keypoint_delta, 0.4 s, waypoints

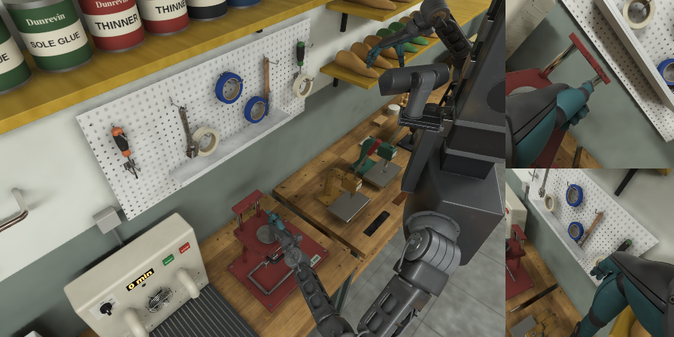R 459 551 1113, 0 100 0, -92 0 38, 96, tips 15 -12 123, 21 106 124, 4 106 125, -13 107 122. L 74 1022 820, 34 10 93, 94 -10 -33, 0, tips 55 -100 78, 23 -56 85, 5 -57 88, -13 -55 85. Base. Camera 1366, -3 68 73, 100 5 0

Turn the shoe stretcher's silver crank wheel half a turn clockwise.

R500500500 L485502477548497470552497478t500500500i500501499m500500500r500501499
